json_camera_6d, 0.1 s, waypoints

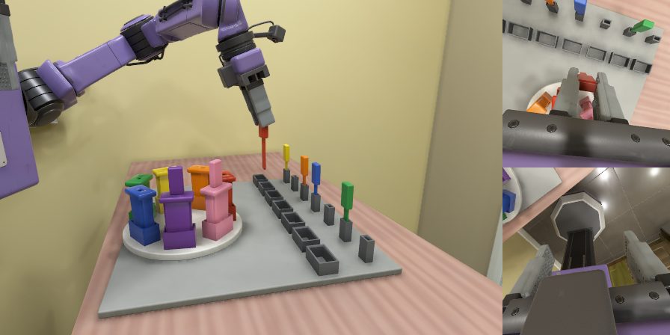R -272 -80 286, 1 96 27, -14 27 -95, 94. L 23 -94 605, 35 87 35, 30 24 -92, 23. Base. Camera 1174, -1 -96 -27
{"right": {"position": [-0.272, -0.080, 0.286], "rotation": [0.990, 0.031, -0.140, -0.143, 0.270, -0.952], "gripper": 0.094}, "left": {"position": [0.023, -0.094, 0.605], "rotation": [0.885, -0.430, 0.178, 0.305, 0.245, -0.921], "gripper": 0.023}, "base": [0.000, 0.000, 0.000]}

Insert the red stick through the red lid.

{"right": {"position": [-0.272, -0.081, 0.286], "rotation": [0.990, 0.030, -0.140, -0.143, 0.269, -0.952], "gripper": 0.094}, "left": {"position": [-0.054, -0.095, 0.608], "rotation": [0.876, -0.425, 0.228, 0.355, 0.249, -0.901], "gripper": 0.012}, "base": [0.000, 0.000, 0.000]}
